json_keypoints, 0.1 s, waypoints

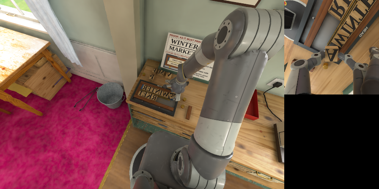R 508 119 91, 4 2 -100, 89 46 5, 39, tips 0 -32 175, 30 116 164, 0 30 178, -30 113 166. Base. Camera 3 180 878, 46 17 -87, 35 -94 0
{"arm": {"points": [502.9, 115.8, 211.3, 481.9, 105.3, 90.0, 534.4, 132.3, 93.0], "thumb": [0.0, -32.5, 175.5], "index": [30.3, 115.9, 163.8], "middle": [0.0, 29.9, 178.1], "ring": [-30.3, 113.3, 166.5]}, "base": [0.0, 0.0, 0.000]}

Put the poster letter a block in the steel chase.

{"arm": {"points": [479.0, 147.6, 207.8, 470.6, 133.8, 86.9, 492.7, 172.0, 89.0], "thumb": [0.0, -31.7, 175.8], "index": [30.3, 115.6, 164.0], "middle": [0.0, 27.2, 177.4], "ring": [-30.3, 118.6, 161.3]}}
